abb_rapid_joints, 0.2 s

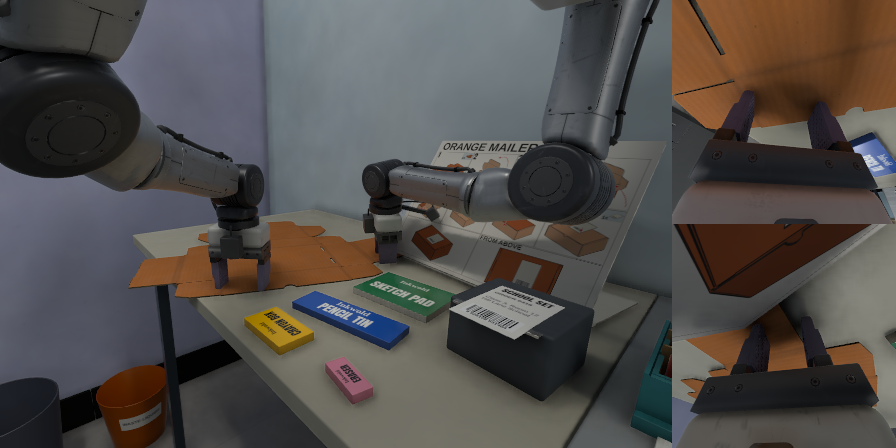R joints -5 -12 6 99 -19 -87 123, 375 -228 17, 6 -15 -99, -75 64 -15, 41. L joints 38 21 -75 78 43 -74 8, 454 87 15, 1 -1 -100, -76 -65 0, 67. Torso joints 497. Base. Camera -85 368 260, 70 -67 -23, -69 -72 1
T_ROB_R: MoveAbsJ [-5.0,-11.5,6.3,98.6,-19.2,-87.4,123.1], vmax, fine, tool0;
T_ROB_R: g_MoveTo 41.3;
T_ROB_L: MoveAbsJ [37.8,20.5,-75.3,78.2,43.5,-74.2,8.5], vmax, fine, tool0;
T_ROB_L: g_MoveTo 67.4;
Set_torso [496.9];
Set_base [0.0,0.0,0.0];

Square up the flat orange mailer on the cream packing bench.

T_ROB_R: MoveAbsJ [-5.7,-12.1,6.7,97.6,-21.3,-84.9,126.2], vmax, fine, tool0;
T_ROB_R: g_MoveTo 5.5;
T_ROB_L: MoveAbsJ [36.8,20.6,-75.7,77.4,43.3,-73.1,8.3], vmax, fine, tool0;
T_ROB_L: g_MoveTo 67.6;
Set_torso [494.9];
Set_base [0.2,0.0,0.0];
